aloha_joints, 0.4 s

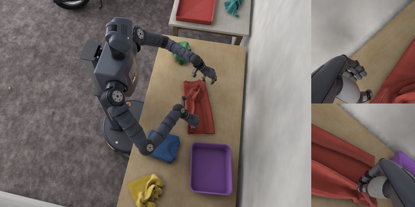R joints 51 36 -78 106 22 -75 74, 526 -109 823, -1 0 -100, 100 -1 -1, 0, tips 13 42 125, 22 51 126, 3 51 126, -12 47 122, -27 49 109. L joints 31 35 -35 104 26 -71 32, 587 201 881, 9 -1 -100, -99 12 -9, 33, tips 15 -23 124, 21 -71 126, 4 -70 125, -12 -71 122, -27 -73 109. Torso joints 716. Base. Camera 453 -776 2382, -12 44 -89, 98 21 -2
[0.537, 0.618, -0.616, 1.814, 0.445, -1.238, 0.558, 0.34, 0.015, -0.023, 0.124, 0.021, -0.071, 0.126, 0.004, -0.070, 0.125, -0.012, -0.071, 0.122, -0.027, -0.073, 0.109, 0.885, 0.626, -1.353, 1.851, 0.382, -1.306, 1.285, 0.00, 0.013, 0.042, 0.125, 0.022, 0.051, 0.126, 0.003, 0.051, 0.126, -0.012, 0.047, 0.122, -0.027, 0.049, 0.109, 0.716, 0.000, 0.000, 0.000]

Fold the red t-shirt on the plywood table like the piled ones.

[0.537, 0.618, -0.616, 1.814, 0.445, -1.238, 0.558, 0.34, 0.015, -0.023, 0.124, 0.021, -0.071, 0.126, 0.004, -0.070, 0.125, -0.013, -0.070, 0.122, -0.027, -0.073, 0.109, 0.928, 0.616, -1.347, 1.782, 0.497, -1.236, 1.150, 0.00, 0.020, 0.082, 0.105, 0.018, 0.028, 0.114, 0.005, 0.039, 0.120, -0.012, 0.047, 0.122, -0.028, 0.049, 0.109, 0.716, 0.000, 0.000, 0.000]
